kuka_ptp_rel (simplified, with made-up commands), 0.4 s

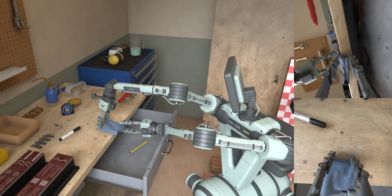R joints 121 -14 115 73 56 67 1, 648 -467 177, 19 -25 -95, -79 -61 0, 50. L joints 104 -21 -114 82 6 -52 -152, 545 -411 152, 70 -71 -12, -8 9 -99, 33. Torso joints 246. Camera 979 731 926, -40 -80 -44, -89 45 0

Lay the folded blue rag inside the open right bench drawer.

L: PTP_REL {A1 -0.25, A2 -0.21, A3 -0.16, A4 -0.23, A5 -0.19, A6 -0.04, A7 0.11}
L: GRIP(26.2)
